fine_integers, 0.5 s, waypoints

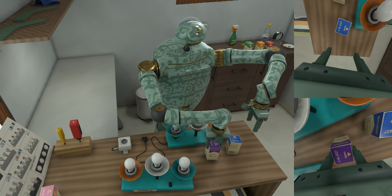R 517 -22 95, 0 -1 -100, 33 94 -1, 55. L 522 184 194, 0 -2 -100, -95 33 -1, 70. Base. Camera 1064 -539 949, -76 22 -61, 31 95 -3
51661,-2154,9454,5308,30960,-206,5464,52240,18402,19376,18209,-25516,244,7041,0,0,0

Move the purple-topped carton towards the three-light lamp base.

51661,-2154,8254,5301,30938,-169,5239,52337,18445,19379,18208,-25514,237,7041,2,-8,-3
